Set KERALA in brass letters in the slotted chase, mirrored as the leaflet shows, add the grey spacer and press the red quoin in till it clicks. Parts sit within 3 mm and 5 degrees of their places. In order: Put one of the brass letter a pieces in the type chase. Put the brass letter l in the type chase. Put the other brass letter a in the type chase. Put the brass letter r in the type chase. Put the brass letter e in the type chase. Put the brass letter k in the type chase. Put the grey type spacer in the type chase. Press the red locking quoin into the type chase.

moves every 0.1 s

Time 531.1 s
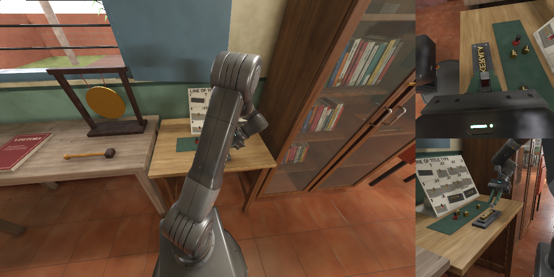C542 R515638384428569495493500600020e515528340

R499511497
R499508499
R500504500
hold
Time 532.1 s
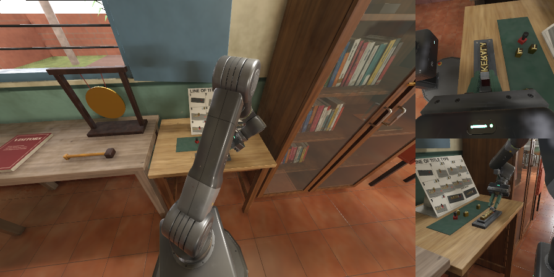C542 R515642384428569492489500599020e516530343

R499501499
R498503498
R497504498501501501500
R497504499
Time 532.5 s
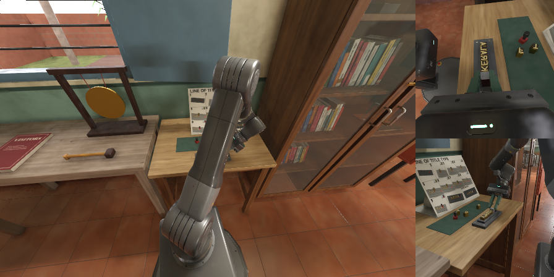C542 R514643383428569492489500599020e516531343

R497504499500500500500
R497504499
R498504499
R499503499
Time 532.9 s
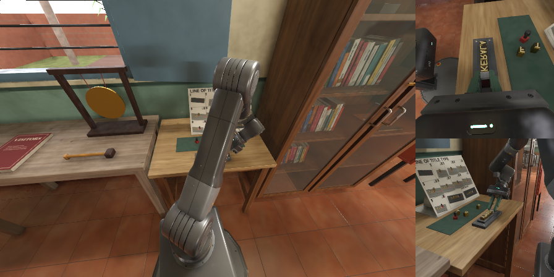C542 R513645383428569492489500599020e516532344

R499502499
R499501499
hold
hold
R499499499
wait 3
R499499499500500500510
R499499499500500500507
hold
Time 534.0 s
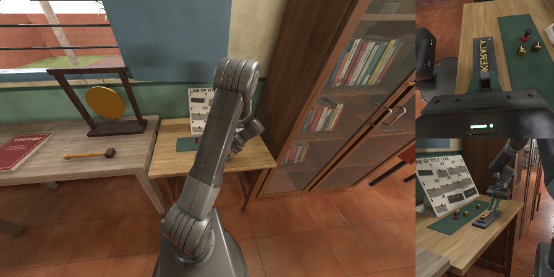C542 R513646383428569492489500599020e516532345

hold
hold
R500500500
R500499500
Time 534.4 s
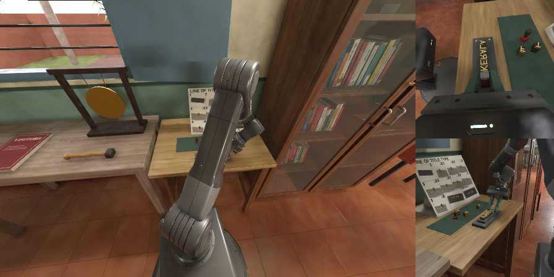C542 R513646384428569492489500599027e516532345

R499495499
R498489498500501500500
R498484499500503501500
R498481501499506501500
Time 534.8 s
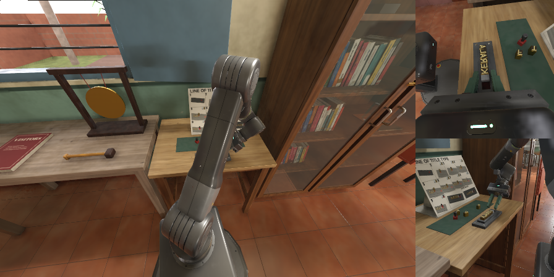C542 R513641384427568494492500600027e515530342

R497483502497513502500
R494487503495521504500
R492493505493528505500
R490497506491533506500
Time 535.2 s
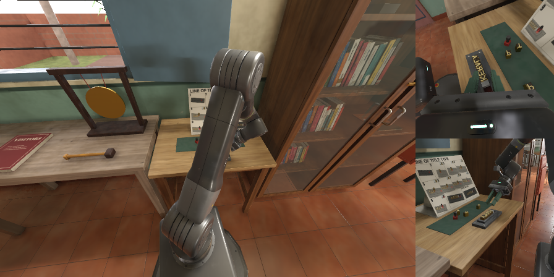C542 R510636386425564514526510596027e514525336

R489499507491535506500
R489499508491536506500
R488499508491536506500
R487499508491536505500
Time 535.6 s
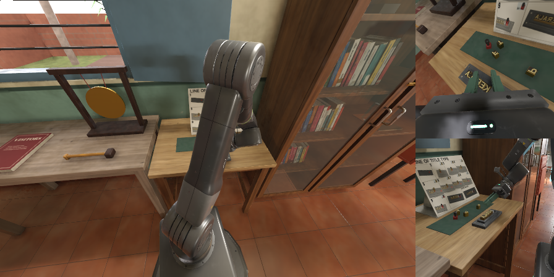C542 R505636389434562544569526567027e511521328

R485500510492536502500
R483500512493534499500
R482499513496532494500
R481499513499528488500
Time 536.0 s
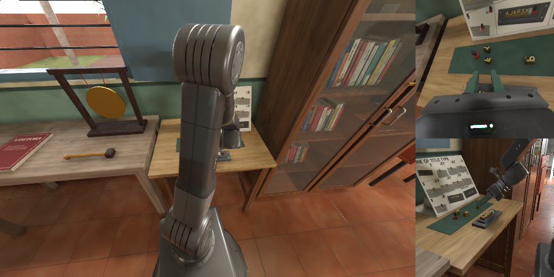C542 R499637394460567562592528529027e499514319

R480499513501520482500
R482499512503512478500
R485499511504507476500
R487500509504505476500
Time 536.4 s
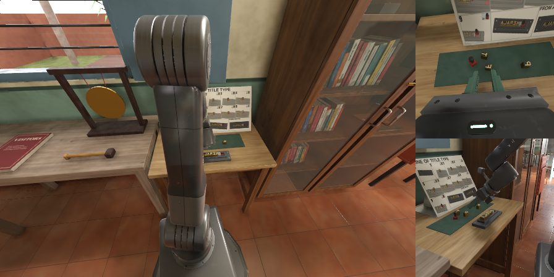C542 R491637400499571571600494507027e486512314

R488499510505504477500
R487499511505506479500
R485498512506512485500
R484498512507519492500
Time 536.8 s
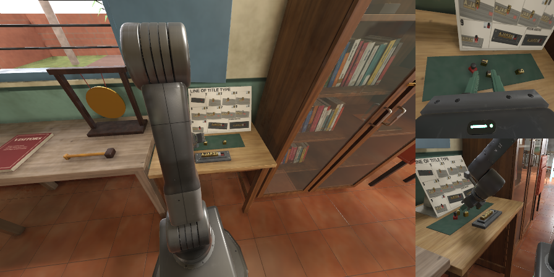C542 R485636405527562574595469492027e477514320

R485499511507526500500
R487500510507531507500
R489501508506533513500
R490502507506531516500
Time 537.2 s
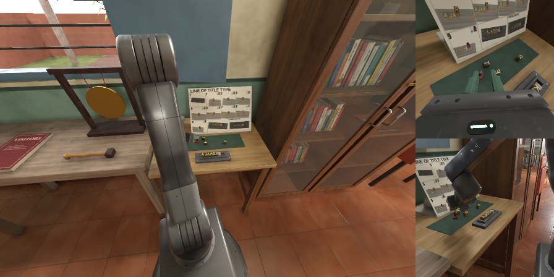C542 R479637409551561561584483448027e469518329

R492506506505527515500
R493509505503522513500
R496509503502515510500
R498506502502508507500
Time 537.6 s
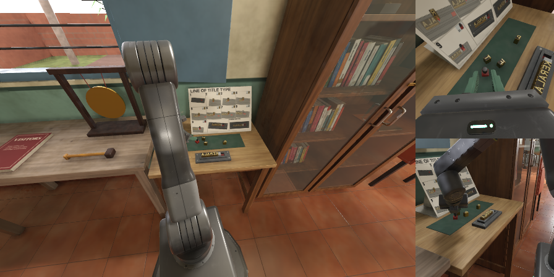C542 R477640411556567549567499425027e467522335

R500503500501503503500
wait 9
R501500499
hold
hold
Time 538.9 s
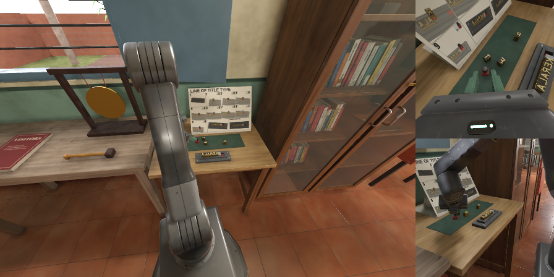C542 R477641411555568548566500425027e467522336

R505505503
R510511507
R511513508
R510511506
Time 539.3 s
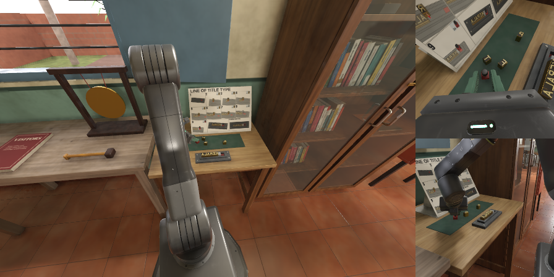C542 R480645413555568548566500425027e468524340

R507508504
R504505502
hold
R501500500
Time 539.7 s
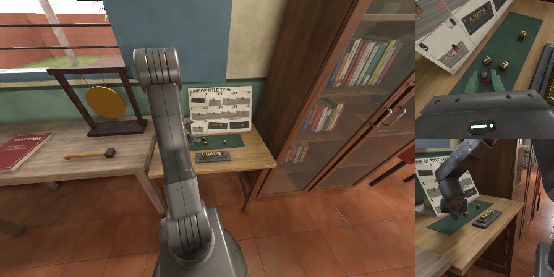C542 R482647415555568548566500425027e468526343

hold
hold
R500499499500500500480
hold
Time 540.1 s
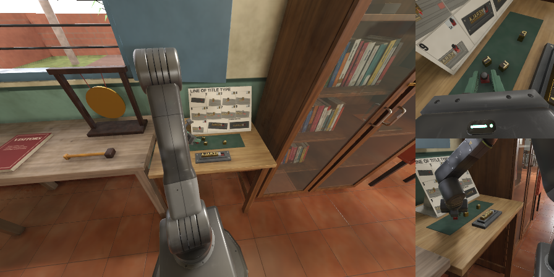C542 R482647415555568548566500425027e468526343

hold
hold
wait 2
R500498499
R500494499
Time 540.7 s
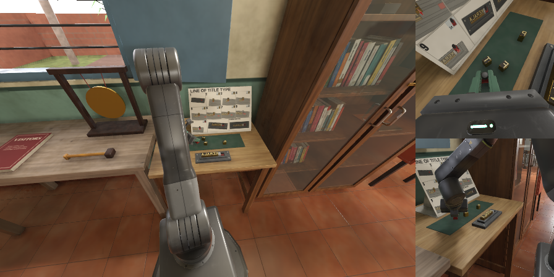C542 R482647415555568548566500425015e468526343

R501488499
R503482498
R506478495500502500500
R516477486500507500500
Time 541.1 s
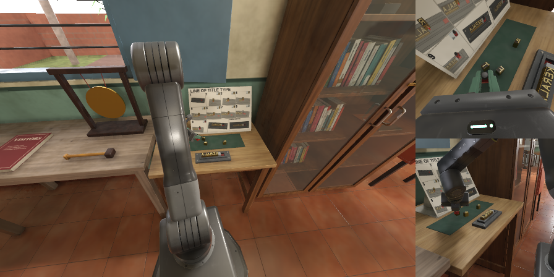C542 R483641414556568547565500424015e470522337

R528480476500512500500
R541487466500517500500
R550494460500521500500
R554498457500524500500
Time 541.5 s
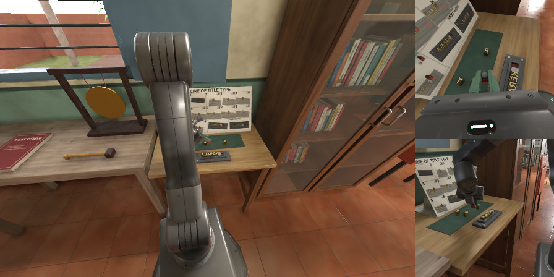C542 R502635399566568530541500409015e477518329

R552500458500525499500
R543504464500522499500
R533508473500517500500
R520509484500511500500
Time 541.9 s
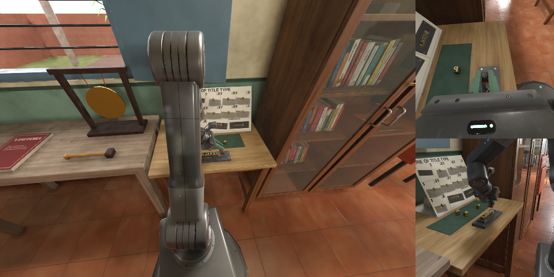C542 R518637386572568512516501401015e484517329

R509508492
R502504497
R500501499500501500500
hold
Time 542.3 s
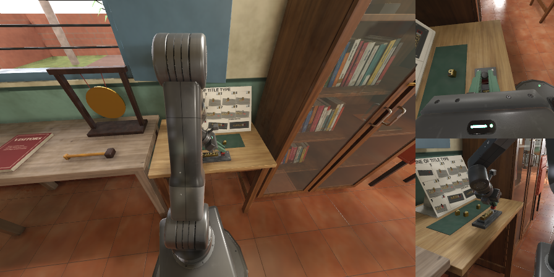C542 R521639384573568508511500401015e485518331

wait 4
R499500499
R499502498
R499504498
R500505499500500499500
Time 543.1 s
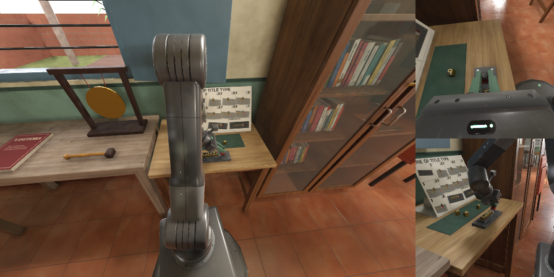C542 R520640384573568508511500401015e485519332

R500505500
R500505500500500500500
R500505499
R500505499
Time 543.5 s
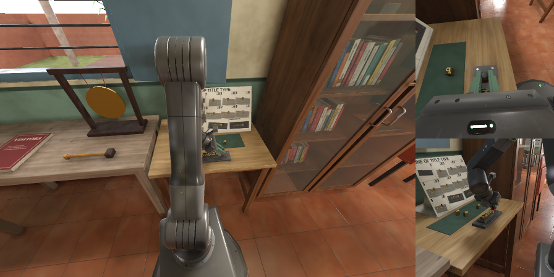C542 R520642384573568508511500401015e485520335

R500505499
R500505499
R499505499
R499505500
